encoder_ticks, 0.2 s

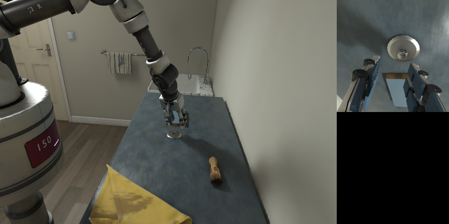R joints -25 61 89 60 18 -100, 549 317 81, 19 38 -91, -93 36 -4, 47. Torso joints 387. Camera 570 -494 543, -7 89 -46, 100 9 3
1765,2747,3065,2728,2252,905,47,387

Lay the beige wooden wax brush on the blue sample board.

1807,2705,3078,2563,2250,963,56,387
